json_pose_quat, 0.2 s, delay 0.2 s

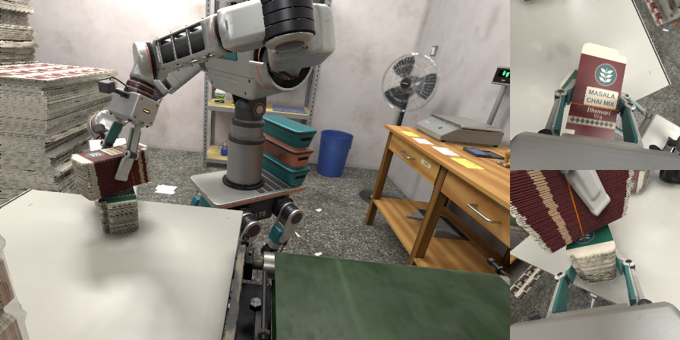R 596 279 26, 6 87 -50, 100 -6 0, 75. L 603 337 131, 41 16 -90, 36 -93 0, 75. Camera 673 1030 413, -52 -76 -38, -84 53 9
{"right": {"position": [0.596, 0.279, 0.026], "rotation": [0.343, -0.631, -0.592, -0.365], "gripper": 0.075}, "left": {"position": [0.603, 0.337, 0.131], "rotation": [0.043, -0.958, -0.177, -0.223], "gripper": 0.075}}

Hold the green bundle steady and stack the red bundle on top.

{"right": {"rotation": [0.342, -0.631, -0.593, -0.366], "gripper": 0.065}, "left": {"position": [0.603, 0.337, 0.120], "rotation": [0.042, -0.958, -0.177, -0.223], "gripper": 0.066}}
